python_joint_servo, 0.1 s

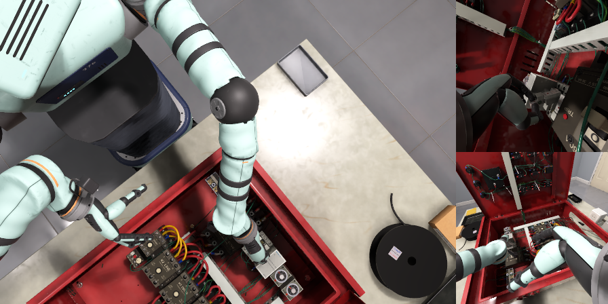R joints 106 65 -51 135 -144 111 -66, 483 -56 399, 25 69 -68, 78 -56 -28, 81, tips 13 -10 103, 18 89 104, 3 90 105. L joints 119 25 -131 69 -140 44 -103, 734 73 116, 27 27 -92, -94 28 -19, 1, tips 15 -27 91, 16 -46 91, 5 -37 57. Torso joints 115. Camera 548 95 1027, -9 8 -99, 63 78 0
right.servo_j([1.851, 1.133, -0.885, 2.351, -2.513, 1.933, -1.148])
right.gripper.move(0.081)
right.move_thumb(0.013, -0.010, 0.103)
right.move_index(0.018, 0.089, 0.104)
right.move_middle(0.003, 0.090, 0.105)
left.servo_j([2.071, 0.430, -2.282, 1.199, -2.439, 0.768, -1.794])
left.gripper.move(0.001)
left.move_thumb(0.015, -0.027, 0.091)
left.move_index(0.016, -0.046, 0.091)
left.move_middle(0.005, -0.037, 0.057)
torso.move(0.115)

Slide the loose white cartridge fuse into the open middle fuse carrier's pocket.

left.servo_j([2.071, 0.431, -2.283, 1.200, -2.442, 0.769, -1.791])
left.gripper.move(0.002)
left.move_thumb(0.015, -0.026, 0.091)
left.move_index(0.016, -0.047, 0.091)
